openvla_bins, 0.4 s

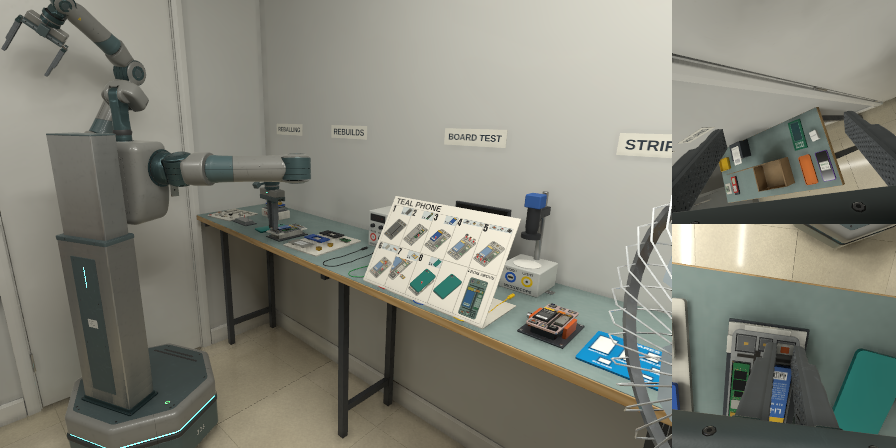R -277 8 1785, 0 97 26, -67 -20 72, 17. L -1135 -602 1484, -67 71 24, 69 46 56, 128. Base. Camera 1345, 0 -97 -26

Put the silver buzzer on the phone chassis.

128 130 128 128 128 128 28 128 128 128 128 128 128 255 128 128 128
